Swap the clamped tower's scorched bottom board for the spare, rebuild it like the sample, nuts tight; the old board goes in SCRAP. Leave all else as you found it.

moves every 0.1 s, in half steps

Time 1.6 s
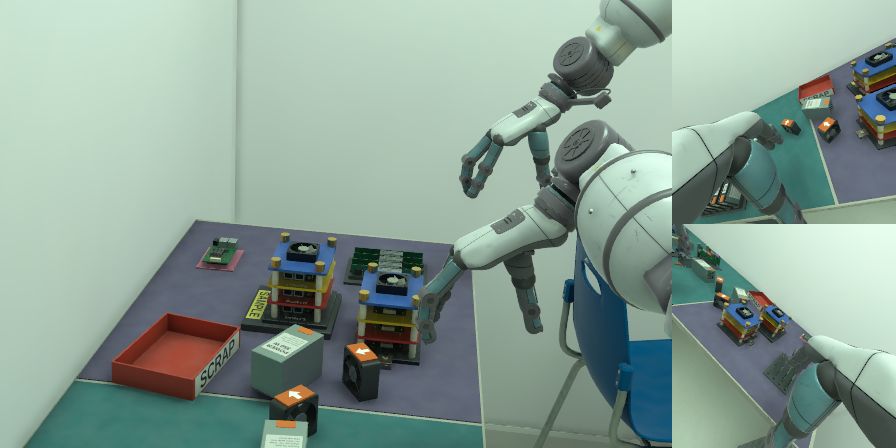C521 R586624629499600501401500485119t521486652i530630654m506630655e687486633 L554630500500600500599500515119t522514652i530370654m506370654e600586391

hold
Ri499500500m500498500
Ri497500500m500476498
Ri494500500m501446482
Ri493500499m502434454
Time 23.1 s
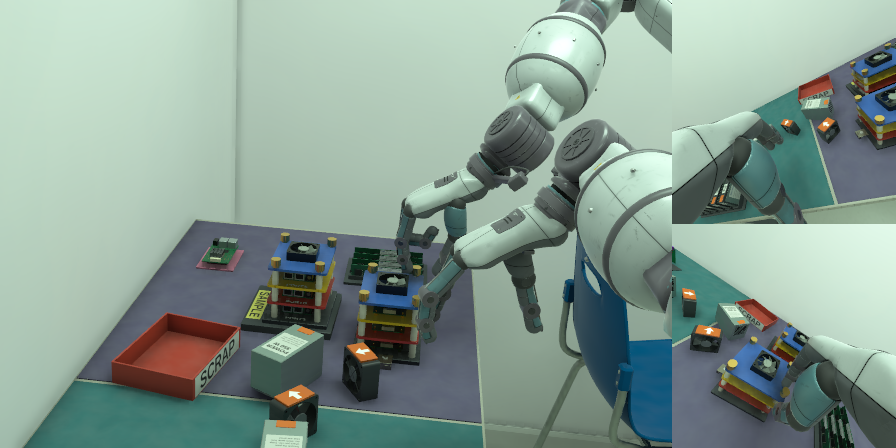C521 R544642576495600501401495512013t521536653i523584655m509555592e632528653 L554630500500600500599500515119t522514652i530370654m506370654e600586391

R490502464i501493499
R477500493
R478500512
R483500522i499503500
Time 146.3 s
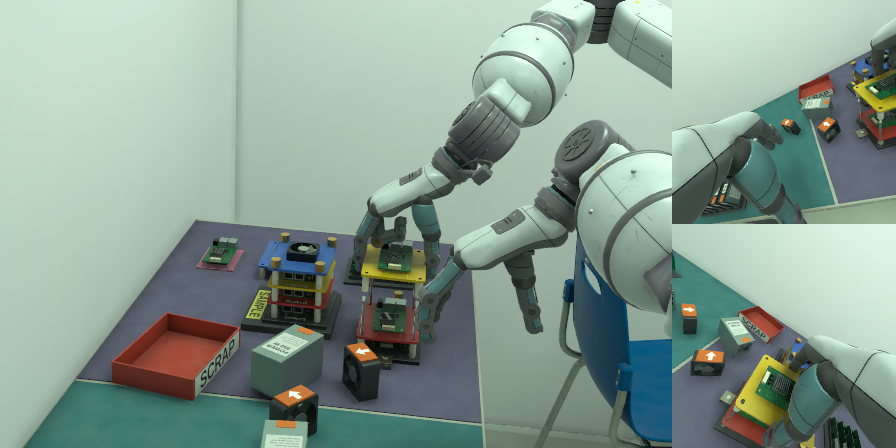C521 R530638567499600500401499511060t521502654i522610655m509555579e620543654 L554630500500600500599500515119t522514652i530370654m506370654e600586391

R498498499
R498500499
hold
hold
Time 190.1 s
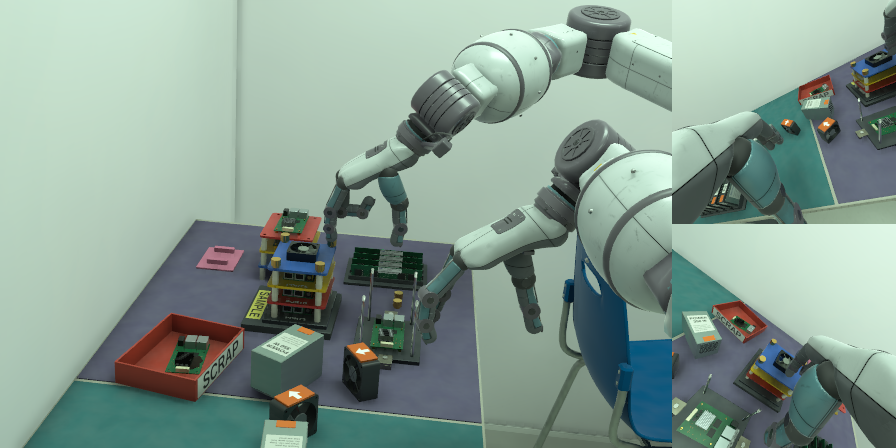C521 R517633587501600505401501510058t522504653i522612655m509554593e625562662 L554630500500600500599500515119t522514652i530370654m506370654e600586391

R442500591498502501500
R443500592497502503500e514518510
R443502592e512518510
R443504592497502503500
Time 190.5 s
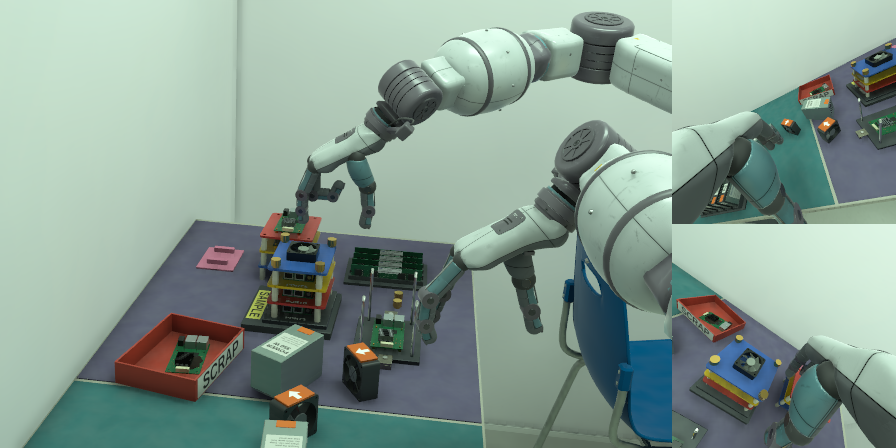C521 R504633606501600503401500511058t522504653i522612655m509554593e628565664 L554630500500600500599500515119t522514652i530370654m506370654e600586390

R442500589
R445502588497502503500
R446502582
R452504576
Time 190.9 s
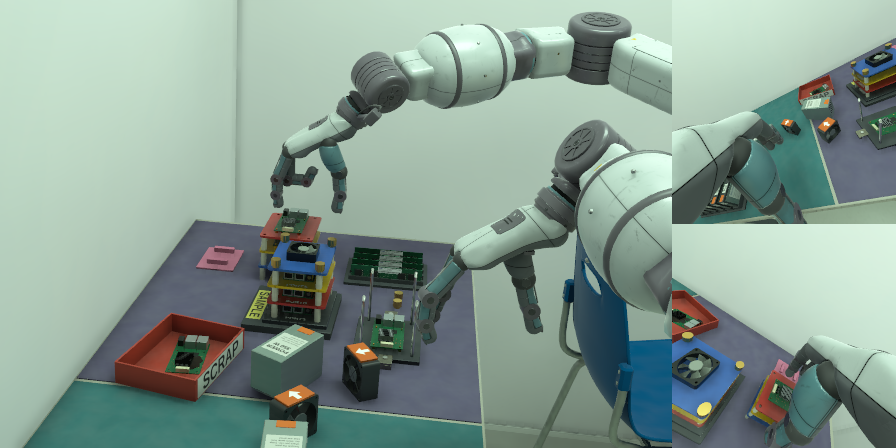C521 R492633625500600501401500512058t522504653i522612655m509554593e627565664 L554630500500600500599500515119t522514652i530370654m506370654e600586391

R461506561499500502500e489510495
R471510548
R480516532
R489516516
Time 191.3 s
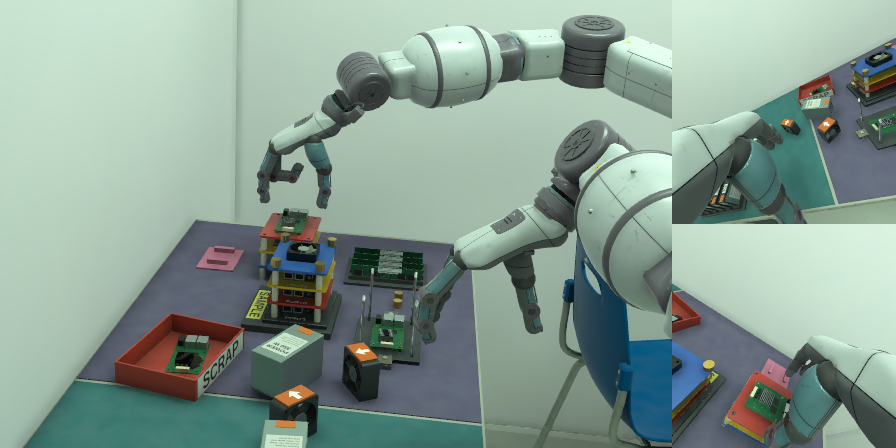C521 R486636634499600500401499512058t522504653i522612655m509554593e624567662 L554630500500600500599500515119t522514652i530370654m506370654e600586391

R496512505
hold
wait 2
Rt500499500i500501500
Rt500495500i500505500
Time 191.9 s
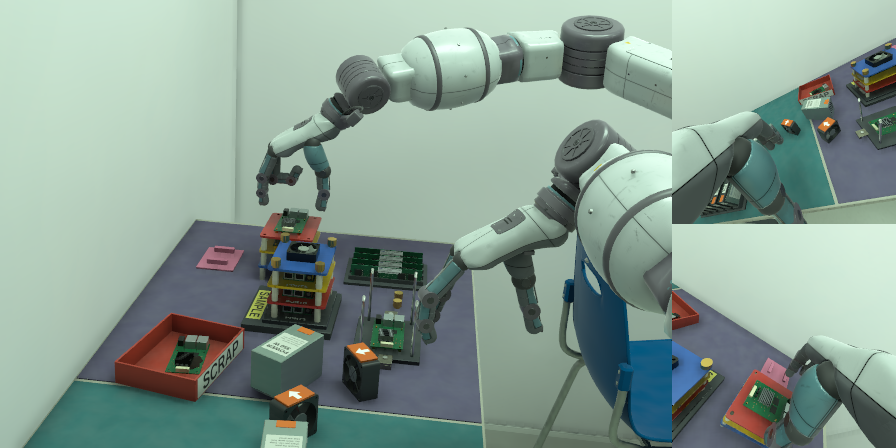C521 R486637634499600500401499512058t522504653i521612655m509554593e623567662 L554630500500600500599500515119t522514652i530370654m506370654e600586391

Rt500489500i500511499
Rt500485499i500515498
Rt500487499i500512498
hold
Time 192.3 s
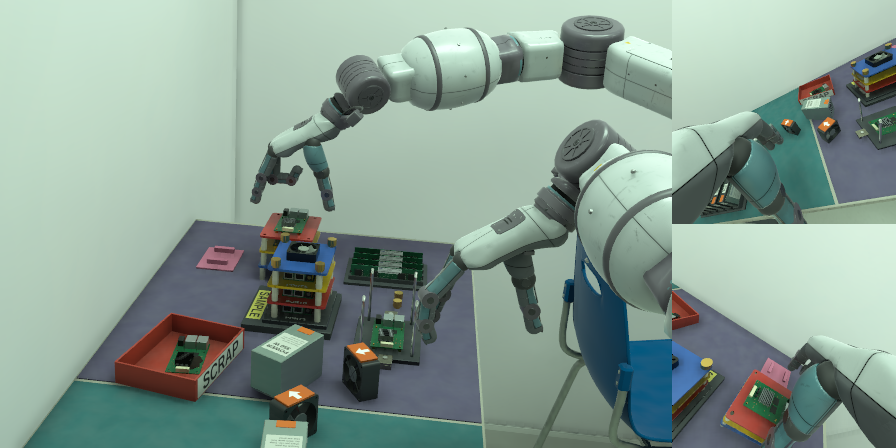C521 R486637634499600500401499512084t521487652i521629653m509554593e623567662 L554630500500600500599500515119t522514652i530370654m506370654e600586391

hold
hold
hold
hold
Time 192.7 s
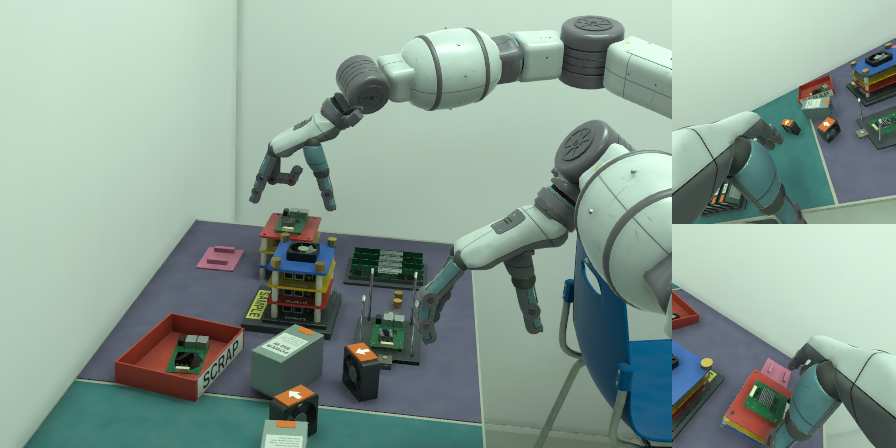C521 R486637634499600500401499512085t522487652i521630653m509554593e623567662 L554630500500600500599500515119t522514652i530370654m506370654e600586391

hold
R501516498
R503534497
R502548499
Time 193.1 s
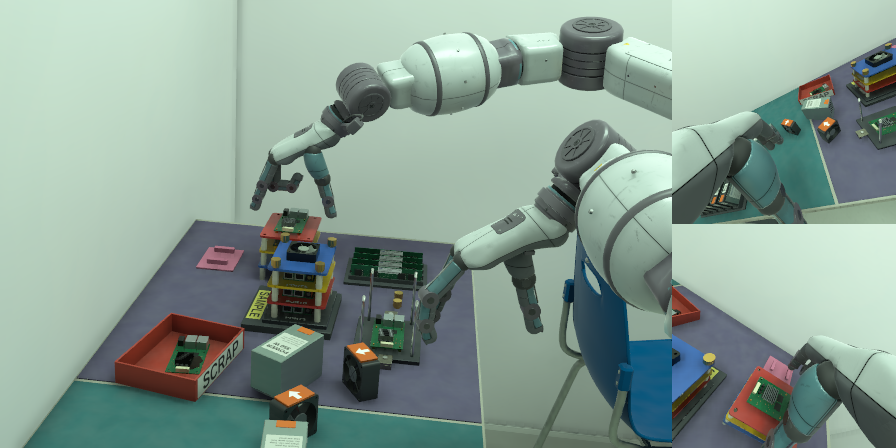C521 R487641634499600500401499512085t522486652i521630653m509554593e623568662 L554630500500600500599500515119t522514652i530370654m506370654e600586391

R500552500
R500548500
R500534500
R500520500
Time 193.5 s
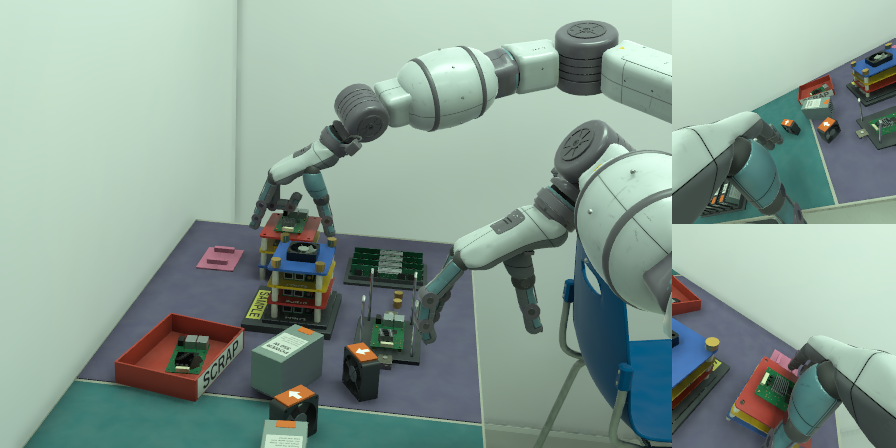C521 R486650634499600500401499512085t522486652i521630653m509554593e622570661 L554630500500600500599500515119t522514652i530370654m506370654e600586391

R500510500
R500504500
hold
hold
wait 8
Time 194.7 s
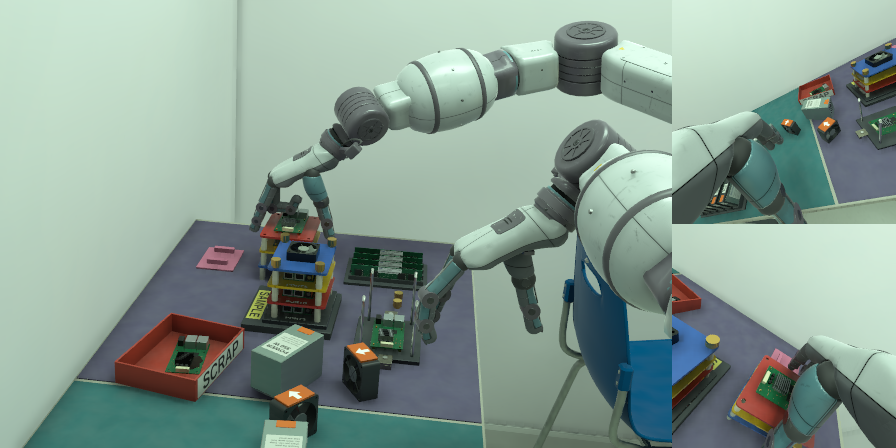C521 R486651634499600500401499512085t522486652i521630653m509554593e622570661 L554630500500600500599500515119t522514652i530370654m506370654e600586391

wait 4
Rt500508502i500491502
Rt500511502i500488502
Rt500513501i500486501
Rt500512500i500489500
